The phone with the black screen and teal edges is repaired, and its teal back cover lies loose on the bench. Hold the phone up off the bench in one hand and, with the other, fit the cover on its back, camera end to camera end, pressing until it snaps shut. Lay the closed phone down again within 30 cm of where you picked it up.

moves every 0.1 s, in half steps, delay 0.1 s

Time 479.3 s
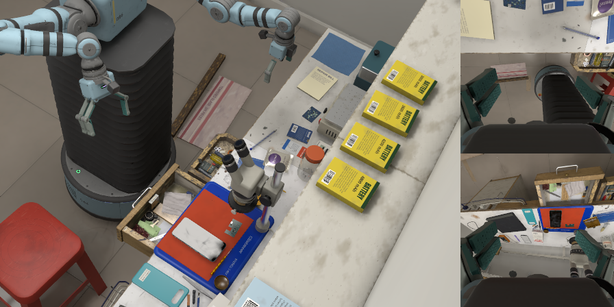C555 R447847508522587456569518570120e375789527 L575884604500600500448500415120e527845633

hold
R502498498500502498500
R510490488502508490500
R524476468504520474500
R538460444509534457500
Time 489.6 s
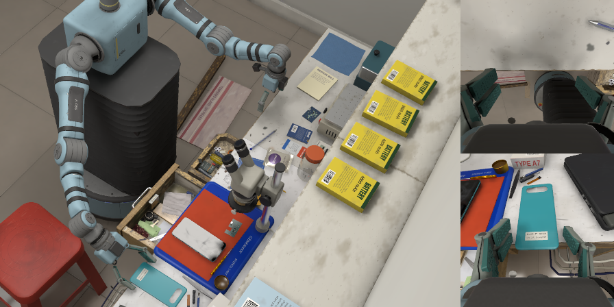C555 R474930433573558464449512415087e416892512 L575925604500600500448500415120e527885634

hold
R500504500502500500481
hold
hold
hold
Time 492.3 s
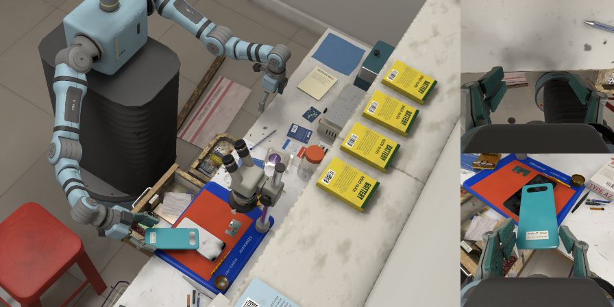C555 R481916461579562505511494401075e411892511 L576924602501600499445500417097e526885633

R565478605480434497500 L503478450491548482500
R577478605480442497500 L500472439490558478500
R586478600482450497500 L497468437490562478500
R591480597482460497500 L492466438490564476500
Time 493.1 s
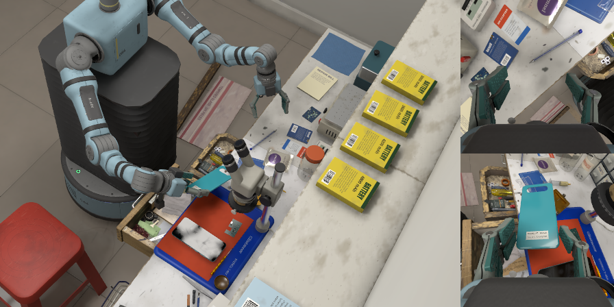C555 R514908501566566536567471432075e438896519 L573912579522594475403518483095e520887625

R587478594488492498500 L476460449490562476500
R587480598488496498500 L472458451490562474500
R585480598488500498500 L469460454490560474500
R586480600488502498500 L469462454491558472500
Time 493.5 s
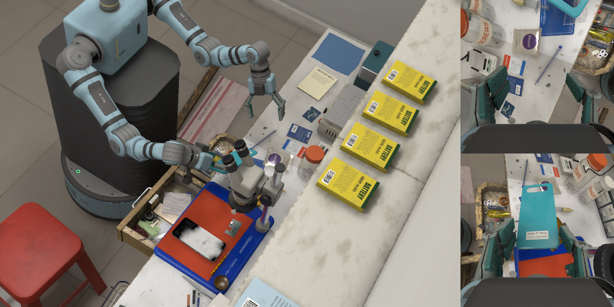C555 R532904521564570533571465438075e455897530 L568903568524588460410536524095e517888622

R585482596486504498500 L473470455490554474500
R579484585487504496500 L481486458493542481500
R567486572490504496500 L490502466494528487500
R546490553494502497500 L497512473497516493500
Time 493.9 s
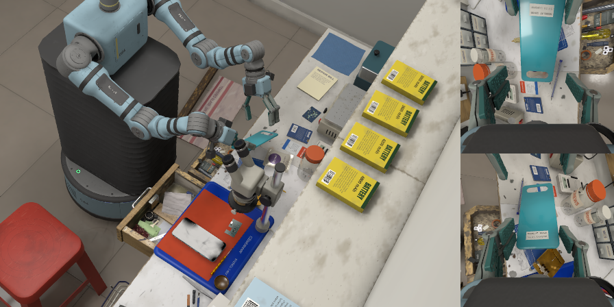C555 R549900539565572526569459441075e469896547 L563898559522582447430551550095e515889620

R526494535 L501516484
R512498514
L500504498498498500500
hold
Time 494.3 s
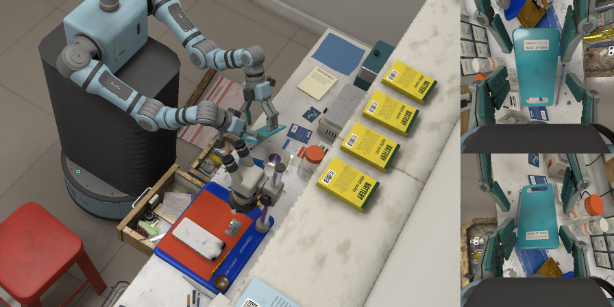C555 R555899545566571524568457441075e473894554 L563901556521581445434553553095e514889619

hold
L502502498500500500491
L503508494
L504512490
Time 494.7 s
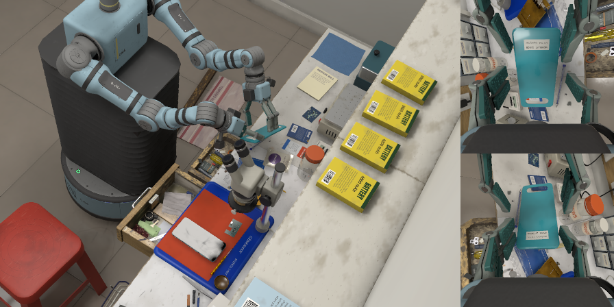C555 R554899545566571524568457441075e473894554 L563901556521581445434553553093e514889620

L504516489
L504514489
L503510492
L503504496
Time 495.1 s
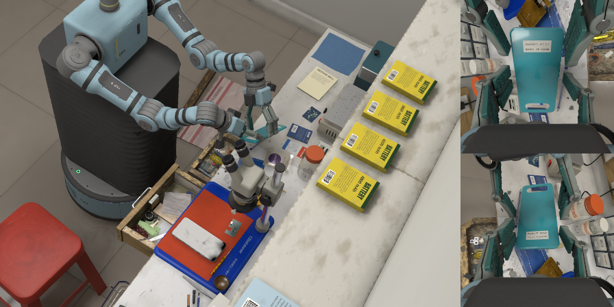C555 R555899545566571524568457441075e473894554 L564904554521581445434553553086e514889619

hold
hold
L500500502500500500482
hold
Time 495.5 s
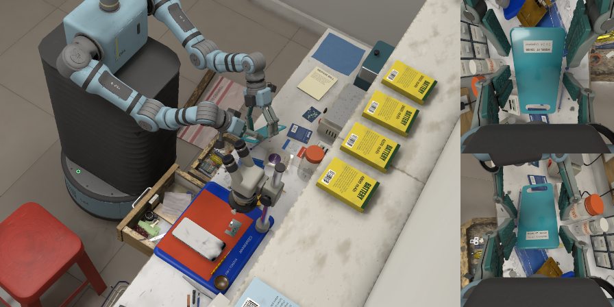C555 R554899545566571524568457441075e473894554 L565905553521581445434553553086e514889619

hold
hold
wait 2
L500500500500498500490
hold
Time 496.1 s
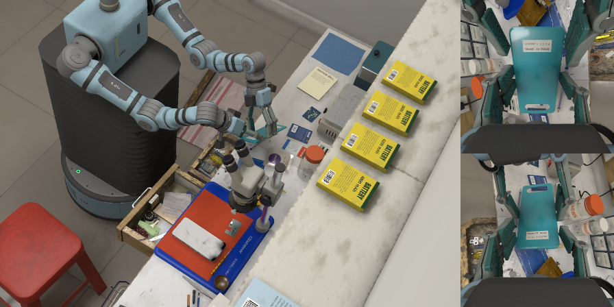C555 R555899545566571524568457441075e473894554 L565905554521581445434553553076e514889619

hold
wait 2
R500498502500502500520
hold
R500500502500500500500
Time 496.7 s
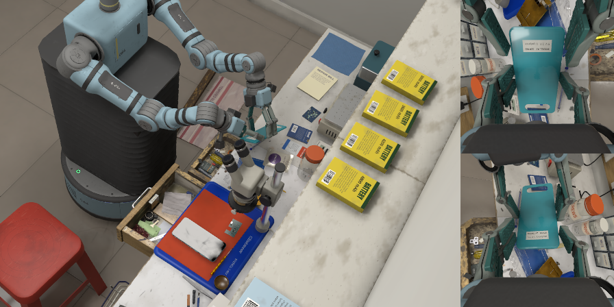C555 R555899545566571524568457441075e473894554 L564905554521581445434553553076e514889619

hold
hold
hold
R494496497
R487490494
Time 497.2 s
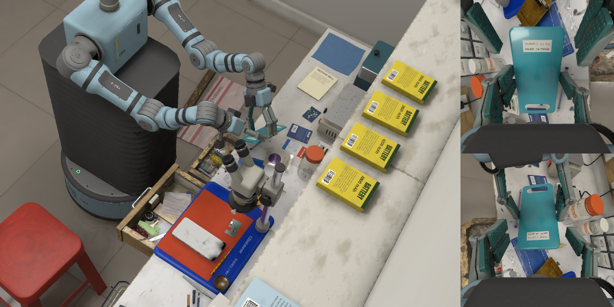C555 R555899546566571524568457441095e473894554 L565905553521581445433553552076e513889619

R472486483502504500500 L498498500
R457486468506512499500
R442494447513524498500
R431508427519538497500
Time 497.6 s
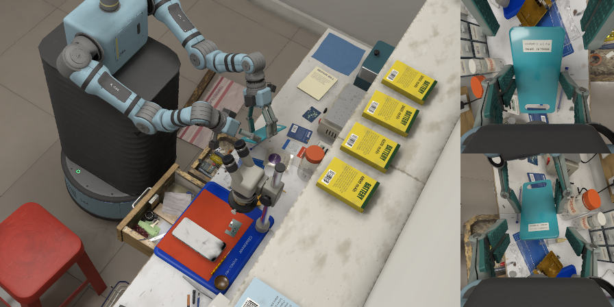C555 R549897542567571522565458437095e471896551 L564905553521581445433553552076e513889619

R430520409523548496500
R433528395525556494500 L500500500
R440530388528560493500
R445530385528560493500
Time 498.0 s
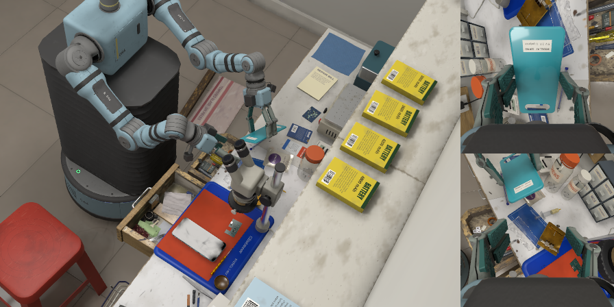C555 R535900524575566509539468414095e457906540 L564905553521581445433553552076e513889619

R447528381528560493500
R450526380526560490500
R450528380524562488500
R446530379525562486500
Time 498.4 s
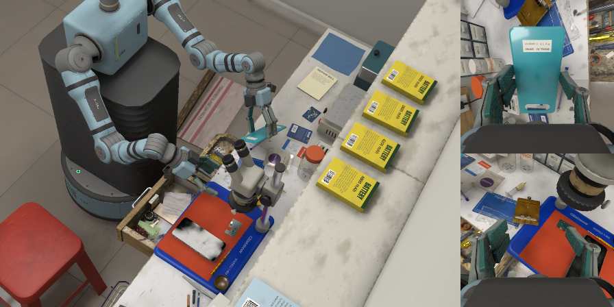C555 R524906500578561490498486401095e441910530 L564905553521581445433553552076e513889619

R447530383523560486500
R450530392521556485500
R462534412516544489500
R479540435512532492500
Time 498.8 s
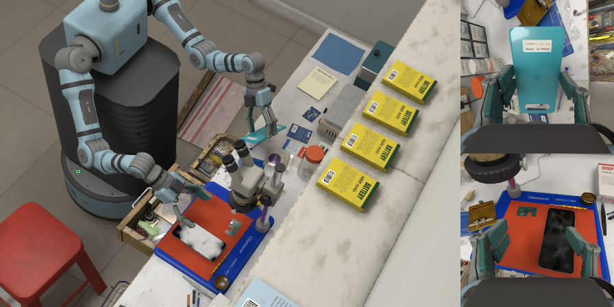C555 R514912476575557468457506410095e429910525 L564905553521581445433553552076e513889619

R493538460505520495500
R501530482
R503520494
hold
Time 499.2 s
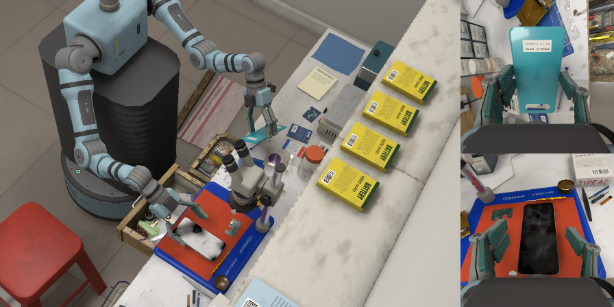C555 R511920466572556460445513418095e427911525 L564905553521581445433553552076e513889619

hold
hold
R505504497500500500496
R509508495
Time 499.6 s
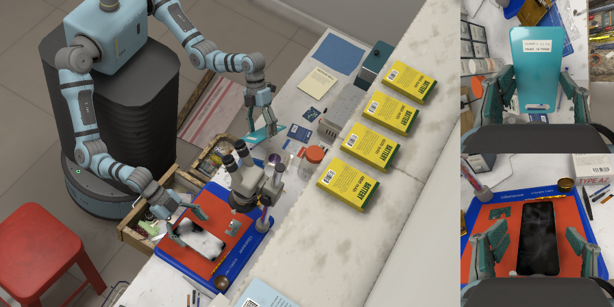C555 R511921466572556460444513418095e427911525 L564905553521581445433553552076e513889619

R512512492
R514514490
R514514492
R509512495
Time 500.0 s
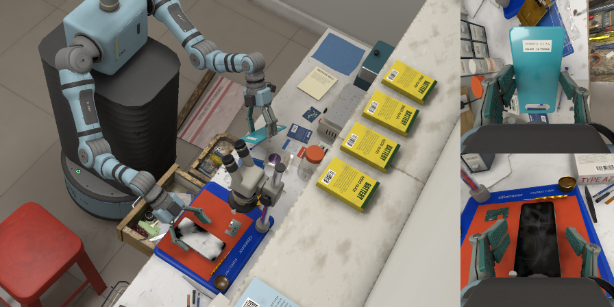C555 R514924464572556460445513418092e430911526 L564905553522581445433553552076e513889619

R505508497
R502504498
hold
hold
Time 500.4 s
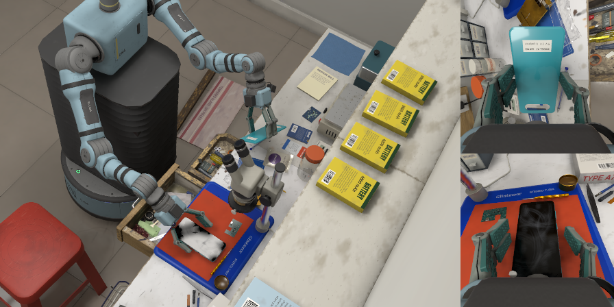C555 R515926463572556460444513418091e432911526 L564905553521581445433553552076e513889619

R500500502500500502477
hold
hold
R500498500
hold
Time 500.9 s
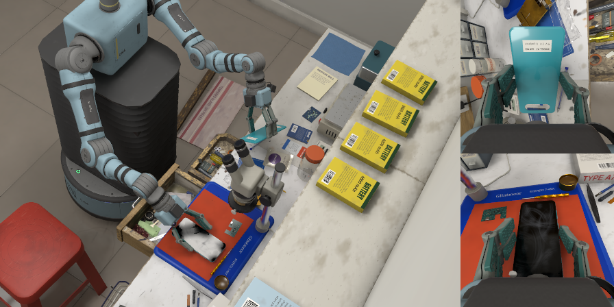C555 R515926464572557460444512418075e432911526 L564905553521581445433553552076e513889619

hold
R500498500
R500492500500500500490
R498484502
R495472503
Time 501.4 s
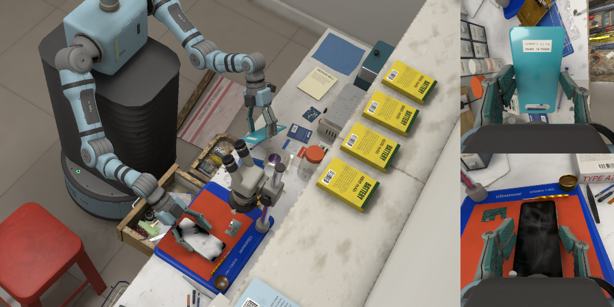C555 R515925463572557460444512418075e432910526 L564905553521581445433553552076e513889619

R493466505
R495470505
R495478503
R498486500500500498500
